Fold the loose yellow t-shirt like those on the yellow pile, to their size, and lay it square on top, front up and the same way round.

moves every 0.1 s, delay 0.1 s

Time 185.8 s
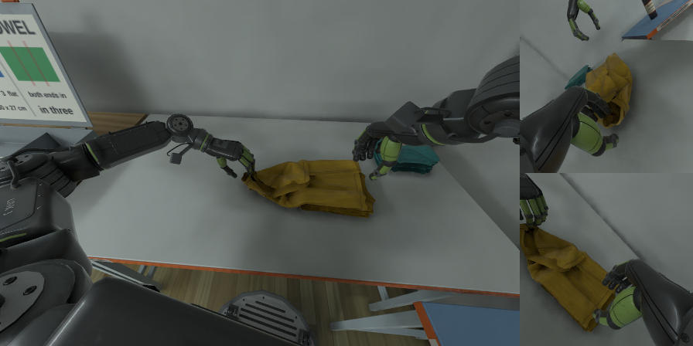C547 R561568319500600500487500599044t515517625i521576625m504577625r488576621l472579609e625540254 L486606347534594496407534511037t515479624i521427625m504427625r488428621l472425609e392564304

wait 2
L496498500500500501500
L491497500500500503500
L488494501501500504500
L487492501501500505500
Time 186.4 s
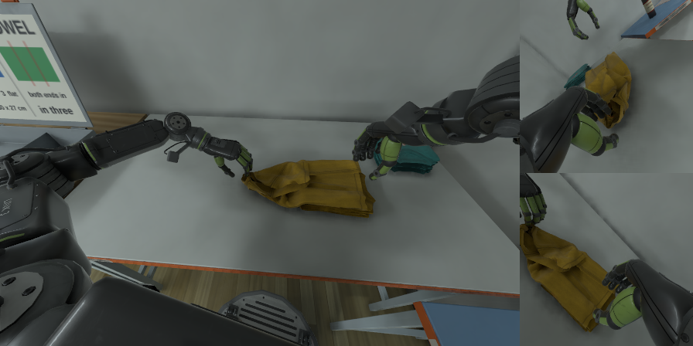C547 R561568319500600500487500599044t515517625i521576625m504577625r488576621l472579609e625540254 L483606347531595496406531511036t515479624i521428625m504427625r488427621l472425609e392563303

L486489501501499507500
L487486502501497508500
L489483503501495507500
L491480504500493507500
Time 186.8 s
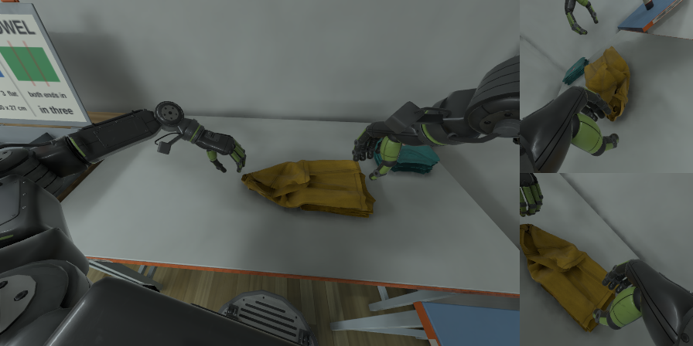C547 R561568319500600500487500599044t515517625i521576625m504577625r488576621l472579609e625540254 L477601348522598498403522509036t515479624i521428625m504427625r488427621l472425609e390560302

L494479504500492507500
L498480504500492506500
L501481505500491506500
L502481506500491506500
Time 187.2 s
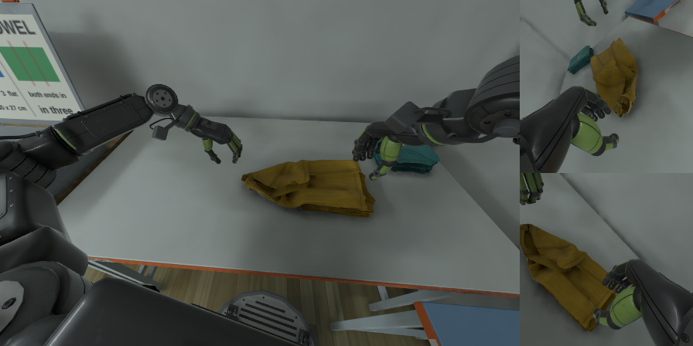C547 R561568319500600500487500599044t515517625i521576625m504577625r488576621l472579609e625540254 L475593351512599500401512497036t515479624i521428625m504427625r488427621l472425609e390556302

L502480507500490506500
L502480508499490505500
L503481508499490504500
L503483508499490504500e507487506
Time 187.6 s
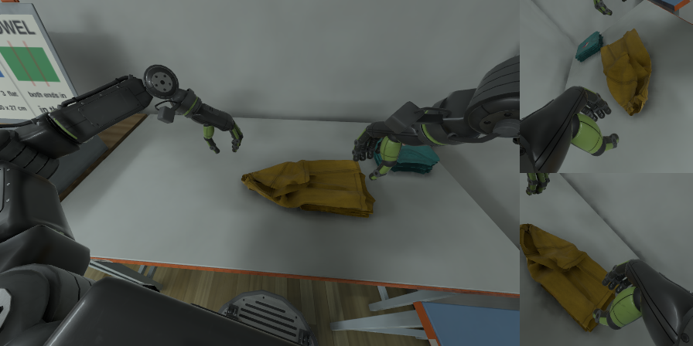C547 R561568319500600500487500599044t515517625i521576625m504577625r488576621l472579609e625540254 L475584355504600500402504482036t515479624i521428625m504427625r488427621l472425609e392552305

L502486506500492503500e505488504
L501489505500494502500e503495503
L500494502500496501500
L500498500
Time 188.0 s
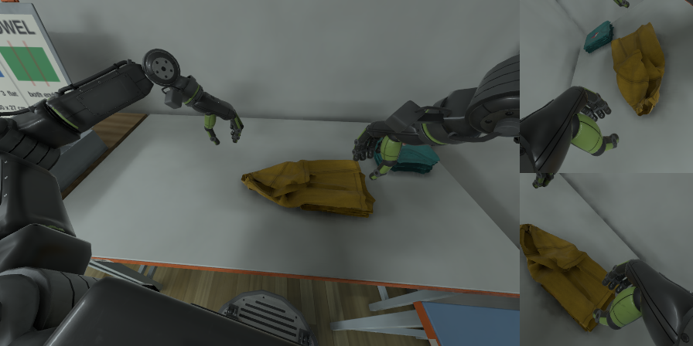C547 R561568320500600500487500599044t515517625i521576625m504577625r488576621l472579609e625540254 L476580358500600500404500471036t515479624i521428625m504427625r488427621l472425609e394549307

hold
hold
R503499497t500506500i500495500m500495500r500495500l500495500 L506498498t500497500i500503500m500503500r500503500l500503500
R505499496 L513499496t500493499m500502500
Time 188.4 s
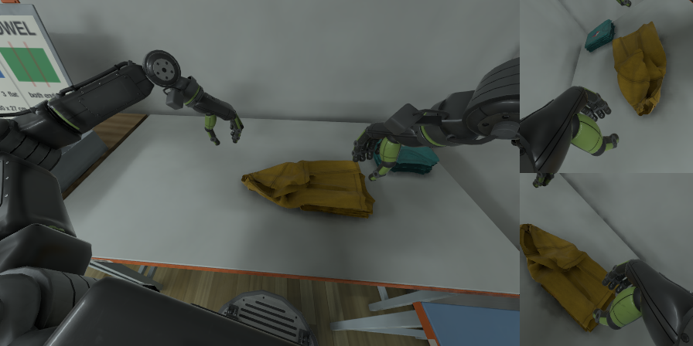C547 R561569319500600500487500599044t515517625i521576625m504577625r488576621l472578609e625540254 L476580357500600500405500470036t515479624i521428625m504427625r488427621l472425609e394548307

R507499495r500495500l500495500 L520499494500499500500t500497500m500503500
R509499494t500501500i499500500m499500500r500497500l500497500 L525499493500498500500t501491498i500504499
R511499493t500507499i500497500m500499500 L528499492500498500500t500502501i500499500m499500500
R511499493t500501500i500498500m500497500 L529500492500498500500t500495499i500503499m500502499
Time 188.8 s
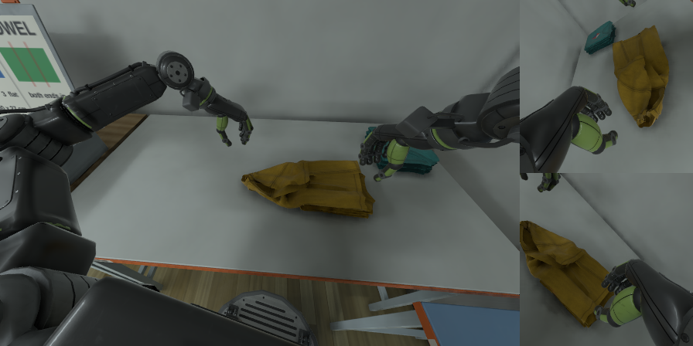C547 R564569317500600500487500599034t515523625i521572625m504572625r488571621l472573609e627541251 L485580355500600500405500468026t516472623i521432625m504430625r488430621l472428609e398548310

R511499493t500506499i500497500m500498500 L529500492500498500500t499504501i500499501m500501500e516493511
R510499493t500498500i500499500m500498500 L530500492500498500500m500500501
R510499493 L529500491501498500500t500504501m500499501
R509498494 L529501492501497500500
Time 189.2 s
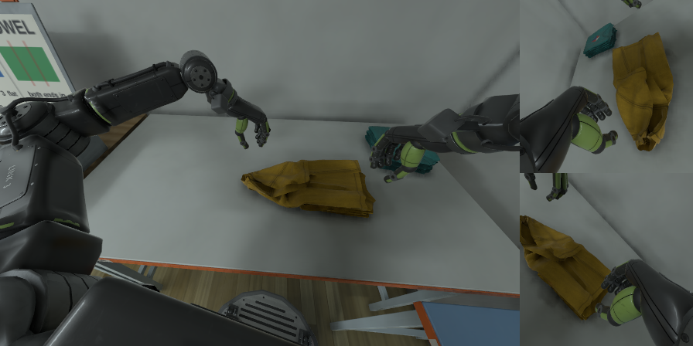C547 R569568315500600500487500599028t515527624i521569625m504570625r488570621l472572609e629542246 L498580352500600500406500466028t515474624i521431626m504431626r488430621l472428609e405545315

R509499494 L528501492500497500500
R508499494 L528501492500498500500
R508499494 L528502492500498499500
R508499495 L528503492500497499500
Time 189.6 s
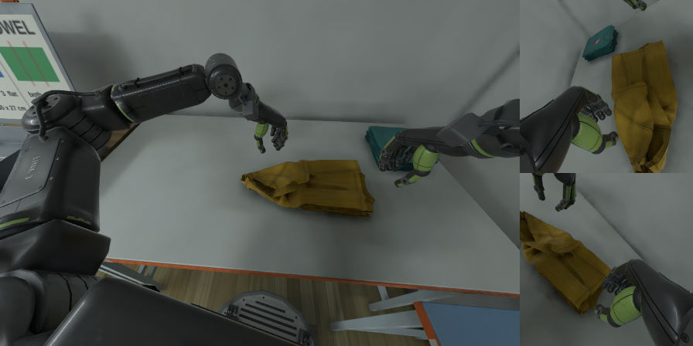C547 R573568313500600500487500599030t515525624i521569625m504569625r488570621l472572609e630543241 L510581349500600500407500462030t515476624i521431626m504430626r488430621l472428609e414544320

R508499496 L528506492500497500500e523497509
R507499496 L527508492500497500500e523496508
R507499495 L527510493
R506499495 L526510493501498500500
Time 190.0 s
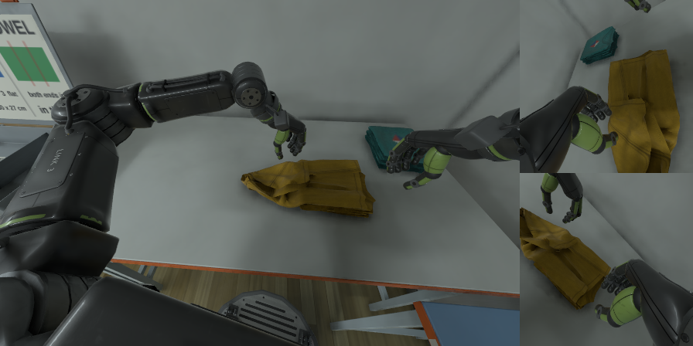C547 R576568311500600500487500599030t515525624i521569625m504569625r488570621l472572609e631544237 L523584346500600499409500458030t515476624i521431626m504430626r488430621l472428609e424543324

R506499496 L525511492501497500500
R505499497 L523511493500497499500
R503499497 L517509495500498499500
R502499498 L511507496
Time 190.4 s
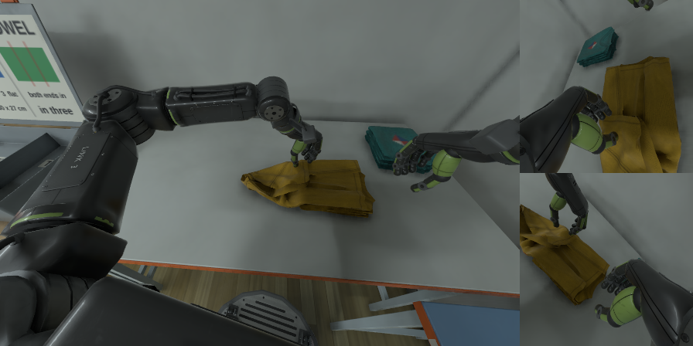C547 R579568310500600500487500599030t515525624i521569625m504569625r488570621l472572609e632545234 L533589343500600500411500455030t515476624i521431626m504430626r488430621l472428609e434544327

L506503497
hold
hold
hold
hold
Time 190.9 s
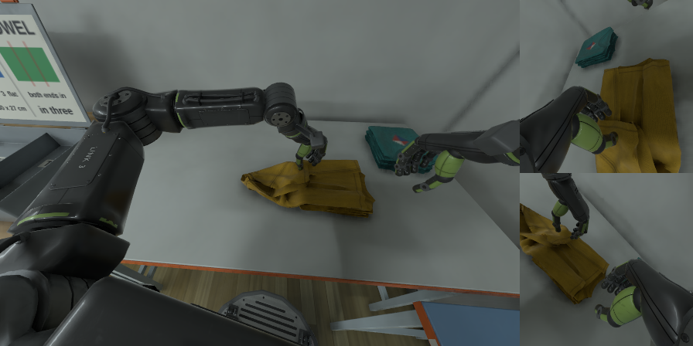C547 R580568309500600500487500599030t515525624i521569625m504569625r488570621l472572609e632545233 L536590342500600500411500455030t515476624i521431626m504430626r488430621l472428609e437545328

hold
R498498500 L497499500500499500500
hold
L498498500500500500500
L499498499
hold
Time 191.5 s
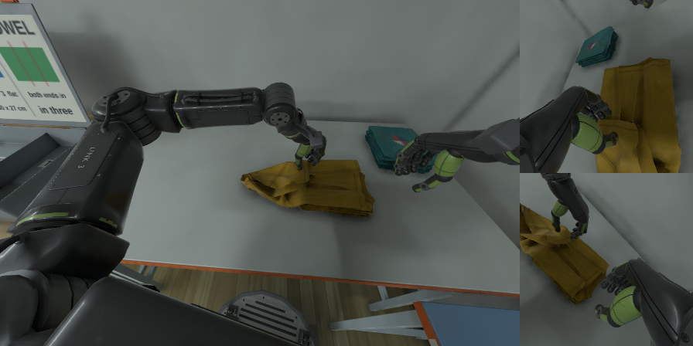C547 R580568309500600500487500599030t515525624i521569625m504569625r488570621l472572609e632545233 L536590342500600500411500454030t515476624i521431626m504430626r488430621l472428609e437545328

hold
L499499499500497500500
R498499499 L498499499500493500500
L498500499500490500500
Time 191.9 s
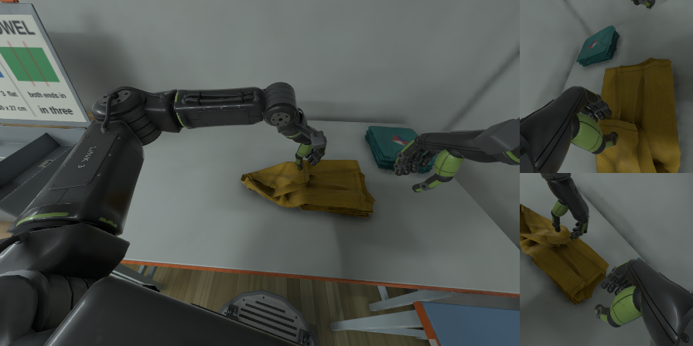C547 R580568309500600500487500599030t515525624i521569625m504569625r488570621l472572609e632545233 L536590342500600500412500452030t515476624i521431626m504430626r488430621l472428609e437544328

L499500500500488500500e505494500
L499500499500486500500
L498501499500485500500
L498502499501485500500
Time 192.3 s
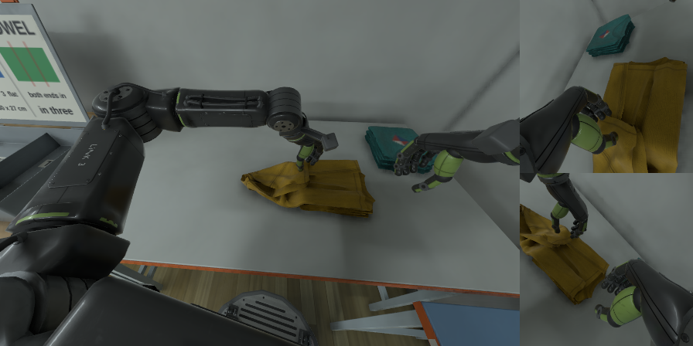C547 R579568309500600500487500599030t515525624i521569625m504569625r488570621l472572609e632545233 L535591342500600500423500436030t515476624i521431626m504430626r488430621l472428609e438542328

L498502499501486500500
L499502499500486500500
L499503499500486500500
L498505499500486500500
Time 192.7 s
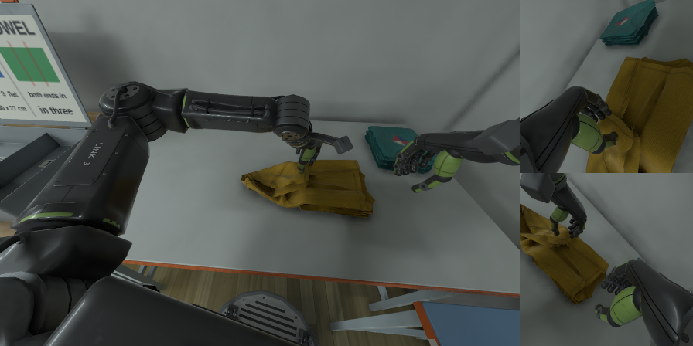C547 R579568309500600500487500599030t515525624i521569625m504569625r488570621l472572609e632545233 L535592342500600500439500421030t515476624i521431626m504430626r488430621l472428609e441542328

L498507499500487500500
L498510499500488500500e511499500
L499512499500489500500e511500500
L499511499500491500500e509506501
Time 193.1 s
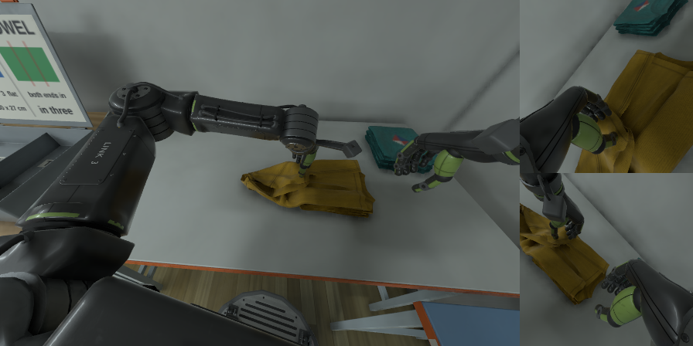C547 R579568309500600500487500599030t515525624i521569625m504569625r488570621l472572609e632544234 L535596342500600500456500410030t515476624i521431626m504430626r488430621l472428609e445541328

L498509499500494500500e506506501
L498505499500497500500
hold
R499499499
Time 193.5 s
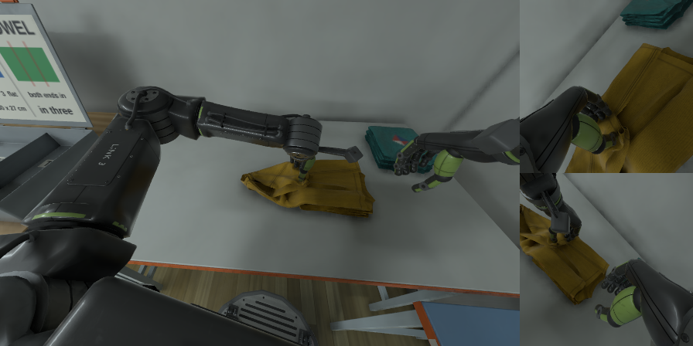C547 R579568309500600500487500599030t515525624i521569625m504569625r488570621l472572609e632545234 L535600342500600500463500407030t515476624i521431626m504430626r488430621l472428609e448543329

hold
hold
L499500500
L499501500
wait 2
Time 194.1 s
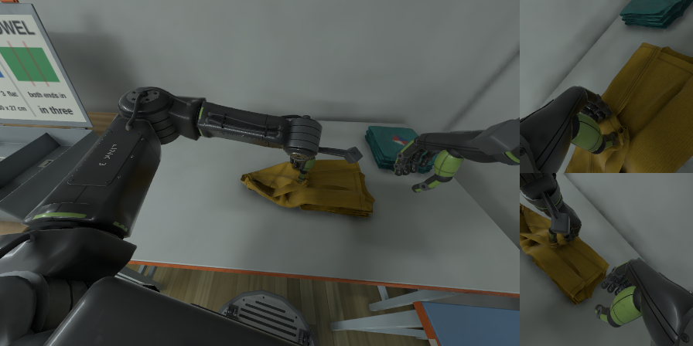C547 R579568309500600500487500599030t515525624i521569625m504569625r488570621l472572609e632545234 L535600342500600500463500407030t515476624i521431626m504431626r488430621l472428609e448544329

hold
L499501499
L499502499
hold
hold
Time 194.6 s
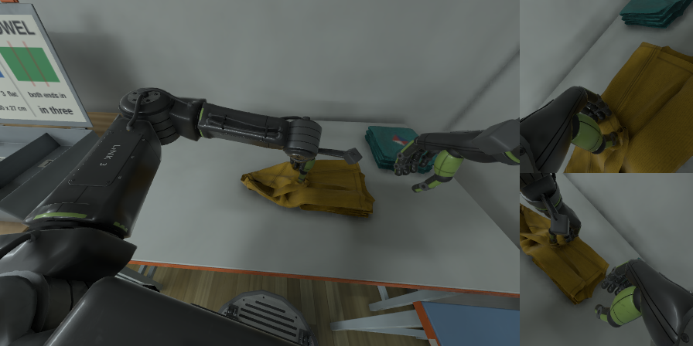C547 R579568309500600500487500599030t515525624i521569625m504569625r488570621l472572609e632545234 L535601342500600500463500407030t515476624i521431626m504431625r488430621l472428609e448544329

L499501499i500499500
L499502500
hold
Li500499500
Lm500499500
hold
Lt500495500i500504500m500505500r500504500l500505500
Lm500504500
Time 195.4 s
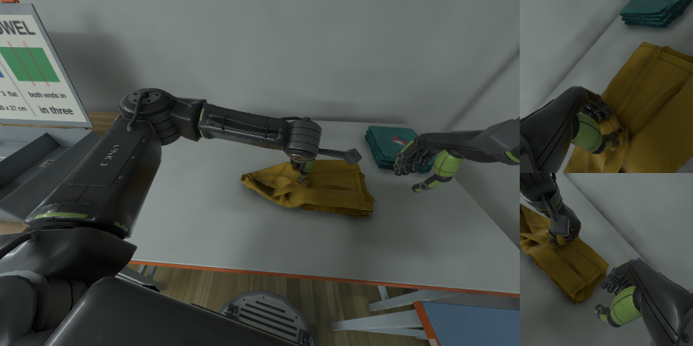C547 R579568309500600500487500599030t515525624i521569625m504569625r488570621l472572609e632545234 L535601342500600500463500407029t515476624i521431625m504431625r488430621l472428609e448544329

Lt500495500i500504500m500504500l500505500
Lt500495500i500505500m500505500r500504500l500505500
Lt500495500i500505500r500504501l500505500
Lt500495500i500505500m500505500l500505500
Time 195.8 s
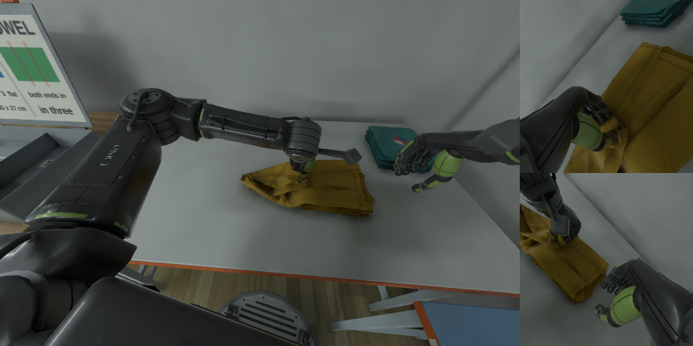C547 R579568309500600500487500599030t515525624i521569625m504569625r488570621l472572609e632545234 L535601342500600500463500407020t515471625i521435626m504436625r488435621l472435609e448544329

Lt500494500i500506500m500505500r500504500l500505500
Lt500494500i500506500m500505500r500506500l500505500
Lt500493499i500507499m500505500r500506500l500505500
Lt501492499i500508499m500505500r500505500l500505500
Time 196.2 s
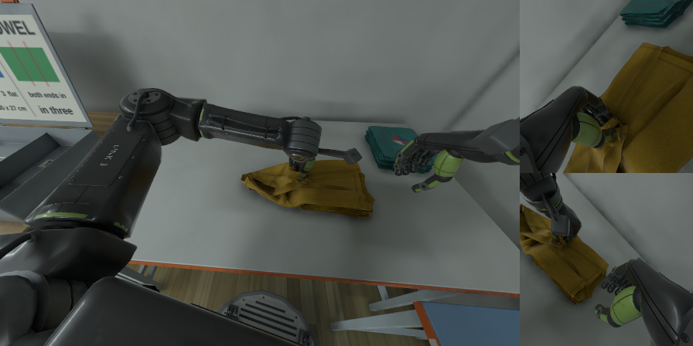C547 R579568309500600500487500599030t515525624i521569625m504569625r488570621l472572609e632545234 L535601342500600500463500407011t514467625i521440626m504442625r488441622l472441609e448544329

Lt501492499i500508499m500505500r500506500l501505500
Lm500506500r500506500l501505500
Lt500498499i500507499m500506499r500506500l500505500
Li500507499m500507499r500506499l500505500
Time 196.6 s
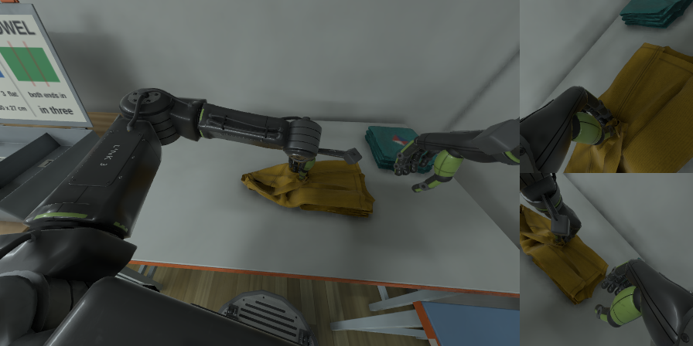C547 R579568309500600500487500599030t515525624i521569625m504569625r488570621l472572609e632545234 L535601342500600500463500407003t515464625i521446626m504446626r488448622l473447609e448544329

Li500507498m500507499
Lt502483495i499507497m500504498
Lt503470488i498512494m501507495r500501500
Lt505459482i498516492m501509494
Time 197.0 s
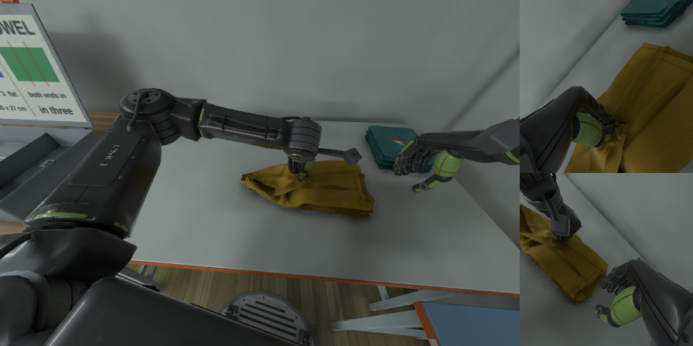C547 R579568309500600500487500599030t515525624i521569625m504569625r488570621l472572609e632545234 L535601342500600500463500407000t515466625i521451625m503450626r488453621l472451609e448544329

Lt505460481
hold
Li499521490m502510495
hold
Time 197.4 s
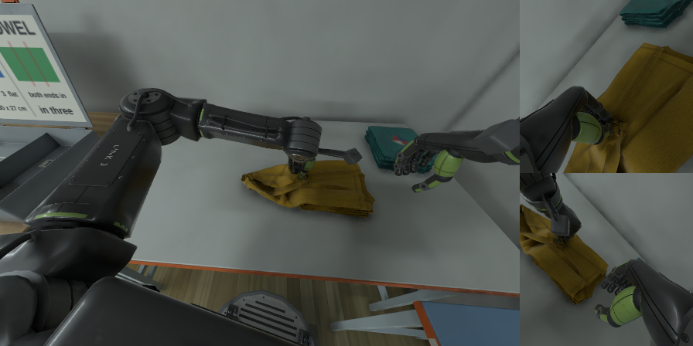C547 R579568309500600500487500599030t515525624i521569625m504569625r488570621l472572609e632545234 L535601342500600500463500407000t514462625i520448626m503450625r488453621l472451609e448544329

hold
hold
L499502499
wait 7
L498499500
L498495501
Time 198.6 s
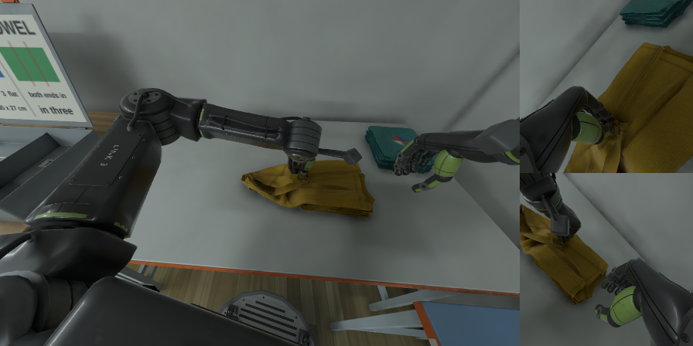C547 R579568309500600500487500599030t515525624i521569625m504569625r488570621l472572609e632545234 L535601342500600500463500407000t515462625i521448626m505449626r488453621l472451609e448544329

L497491502
L496487503
L495484503
L495483504
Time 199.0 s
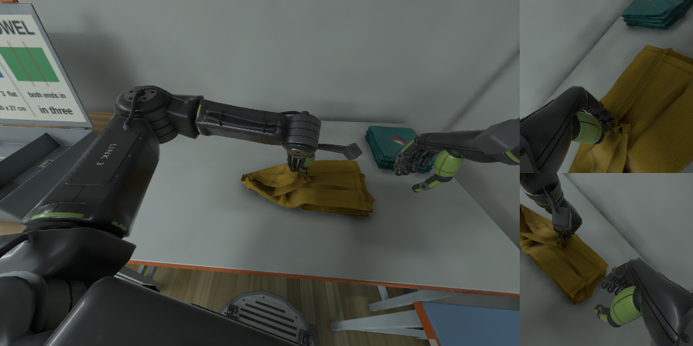C547 R579568309500600500487500599030t515525624i521569625m504569625r488570621l472572609e632545233 L534598343500600500463500407000t515461625i521448626m505449626r488453621l472451609e447543328

L495483504
L496485503
L497488502
L497491502
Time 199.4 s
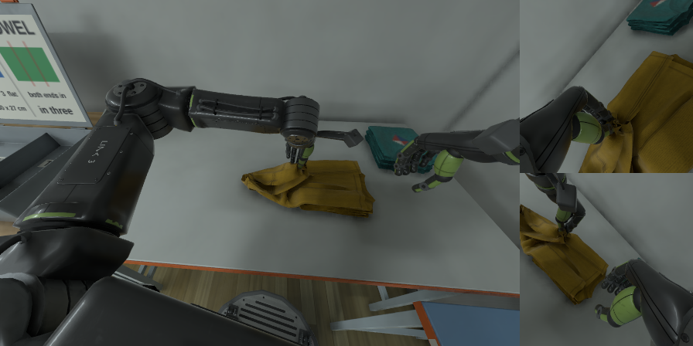C547 R579568309500600500487500599030t515525624i521569625m504569625r488570621l472572609e632545234 L532591345500600500463500407000t515461625i521448626m505449626r488453621l472451609e445540328

hold
hold
L499499499
hold
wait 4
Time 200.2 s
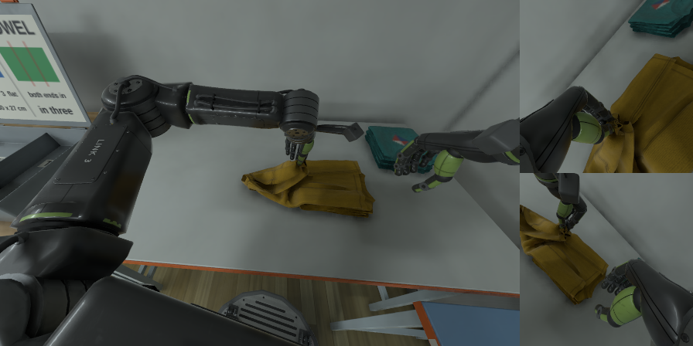C547 R579568309500600500487500599030t515525624i521569625m504569625r488570621l472572609e632545233 L532589345500600500463500407000t514461625i521448626m505449626r488453621l472451609e444539328

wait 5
L498497502500501500500
L496496504500502500500
L494495507500503500500
L493494509500503500500e492497499
L492494510500503500500e491495498
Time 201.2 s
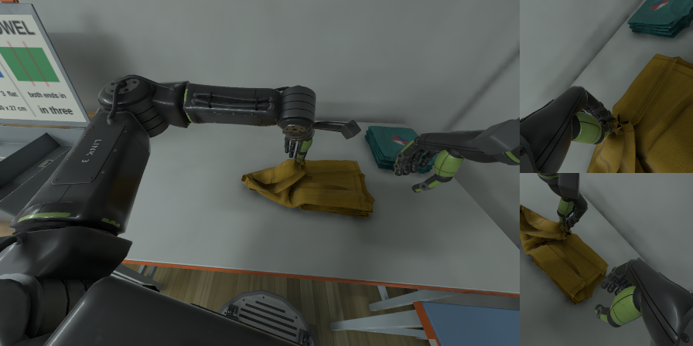C547 R579568309500600500487500599030t515525624i521569625m504569625r488570621l472572609e632545233 L531588347500600500460500408000t514461625i521448626m505449626r488453621l472451609e443539328

L492495511500504499500e491500499
L492496511500504499500e490502499
L491496511501503500500
L491499511500503500500
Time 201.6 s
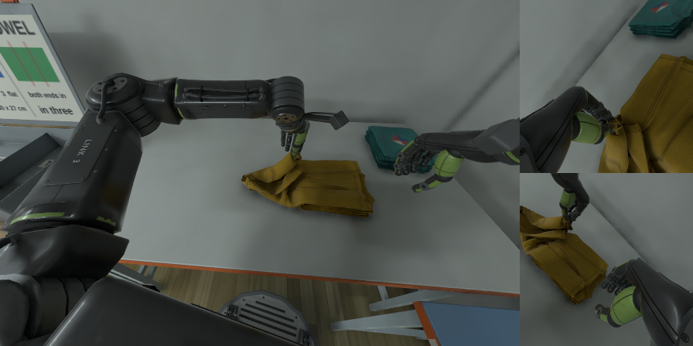C547 R579568309500600500487500599030t515525624i521569625m504569625r488570621l472572609e632545233 L528586352500600500455500411000t514461625i521448626m505449626r488453621l472451609e439538327

L491499511500504500500
L491500510499503500500
L491500511498503501500
L491502511498503501500
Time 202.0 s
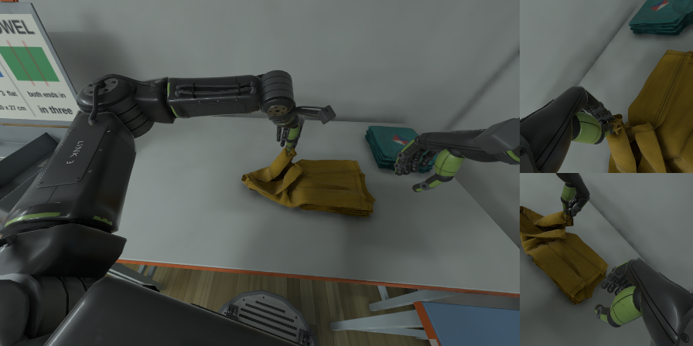C547 R579568309500600500487500599030t515525624i521569625m504569625r488570621l472572609e632545233 L524586357500600499451499413000t514461625i521448626m505449626r488453621l472451609e435539327

L491503510498503501500
L491503509497503502500
L492502509497502502500
L493502507498501501500
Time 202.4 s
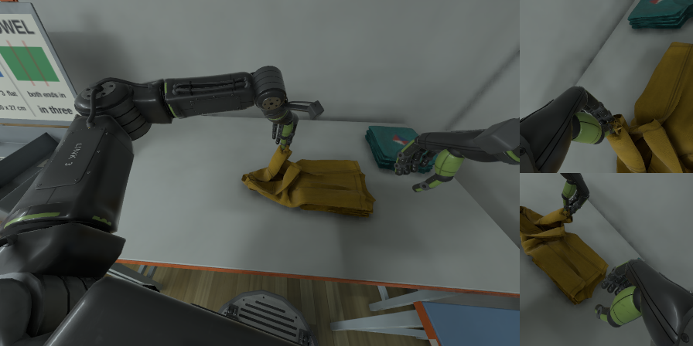C547 R579568309500600500487500599030t515525624i521569625m504569625r488570621l472572609e632545233 L521588362497600495447495415000t515461625i521448626m505449626r488453621l472451609e433541327

L495502505498501501500
L497501502
hold
hold
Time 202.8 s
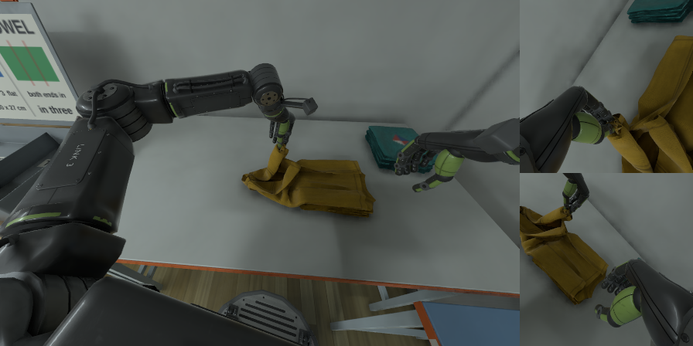C547 R579568309500600500487500599030t515525624i521569625m504569625r488570621l472572609e632545233 L519589364495600492446491416000t515461625i521448626m505449626r488453621l472451609e433541327

hold
hold
R495499501500499500500t500496500i500504500m500504500r500504500l500504500 L498498501
R490499503500498500500t500490500i500510500m500510500r500510500l500509500 L497496503
R485500506500497500500 L496494505
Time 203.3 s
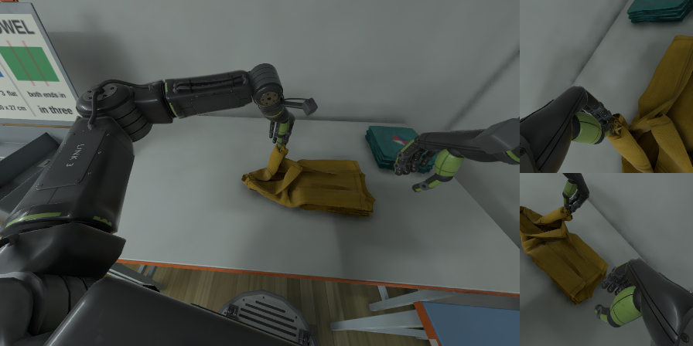C547 R579568310500600500487500599031t515524624i521570625m504570625r488571621l472573609e632545234 L519589364495600492446491416000t515461625i521448626m505449626r488453621l472451609e433542327

R481500508500495500500l500506500e496495516 L495493506
R479501509500494500500 L494492506
R478501509500494500500 L494492506
R478502509500494500500 L494493507
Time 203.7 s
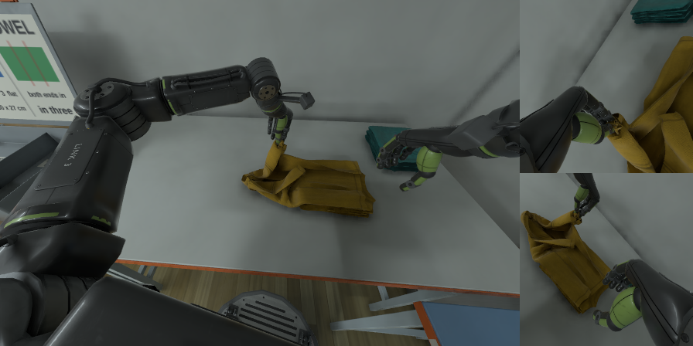C547 R572568313500600500480500598049t515515624i521579625m504579625r488580621l472582609e630543241 L517586367495600492446491416000t515461625i521448626m505449626r488453621l472451609e432541326

R478502510501494500500 L494493507
R478502510501494500500 L494493507
R478503510500494500500 L494494507
R479503510500494500500 L494496507
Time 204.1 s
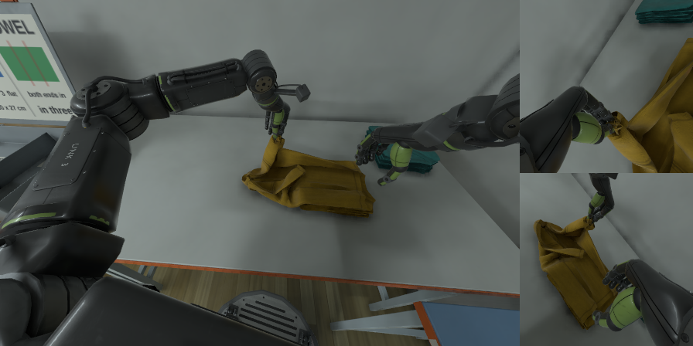C547 R563570318500600500471500596050t515515624i521579625m504579625r488580621l472582609e627543250 L515584370495600492446491416000t515461625i521448626m505449626r488453621l472451609e432540326

R479503511500494500500 L494497507
R480504511500494500500 L494497507
R480504511500493500500 L494498507
R480505510501493500500 L494499507
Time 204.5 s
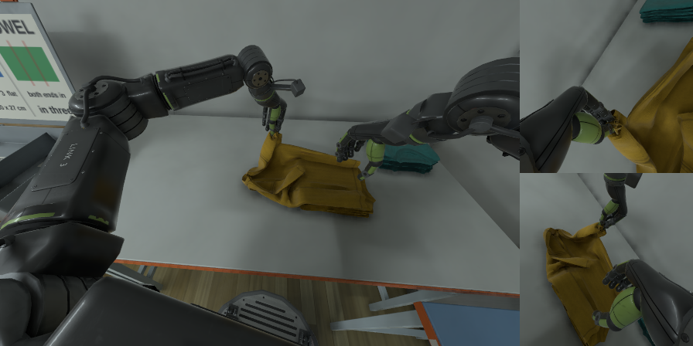C547 R554572323500600499463501593050t515515624i521579625m504579625r488580621l472582609e623543258 L513583374495600492446491416000t515461625i521448626m505449626r488453621l472451609e431540326

R480505511501493500500e490500516 L494499506
R481506511500493500500 L494499506
R482506512500494500500 L493499507
R482508512500494500500 L493499507
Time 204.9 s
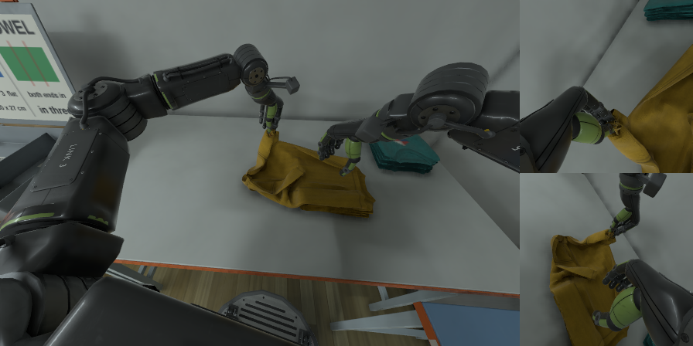C547 R545574328500600500453500588050t515515624i521579625m504579625r488580621l472582609e618543266 L510583377495600492446491416000t515461625i521448626m505449626r488453621l472451609e431541326

R482508512501493500500 L494499507
R483508511501493500500 L495499506
R485507510500494500500 L495499505
R488506508500495501500 L495498504
